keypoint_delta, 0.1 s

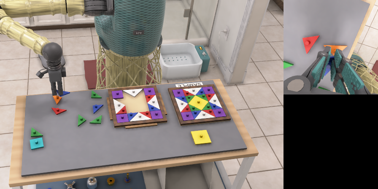R -341 1197 1278, -1 100 0, -20 0 98, 12. Base. Camera 2124, 4 68 73, 100 -6 0

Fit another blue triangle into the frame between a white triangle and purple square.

R551501505504499513503499488 B500500500
